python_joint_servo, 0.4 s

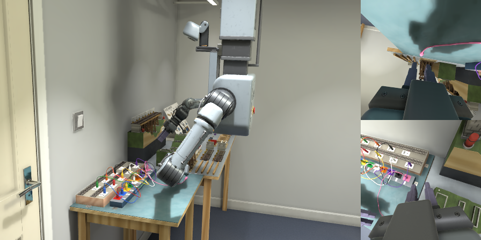R joints 2 77 -14 122 -44 -15 80, 473 -330 195, 55 33 -76, 51 -86 0, 22. L joints 30 27 -81 105 -27 -15 -147, 271 -145 60, -2 -85 -53, 100 -2 0, 22. Torso joints 639. Base. Camera -160 1652 735, 24 -95 -20, -97 -25 3
right.servo_j([0.030, 1.341, -0.252, 2.121, -0.774, -0.260, 1.400])
right.gripper.move(0.022)
left.servo_j([0.522, 0.464, -1.407, 1.825, -0.463, -0.253, -2.571])
left.gripper.move(0.022)
torso.move(0.639)
base.move(0.000, 0.000, 0.000)

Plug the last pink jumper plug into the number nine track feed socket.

left.servo_j([0.512, 0.328, -1.440, 1.667, -0.416, -0.246, -2.623])
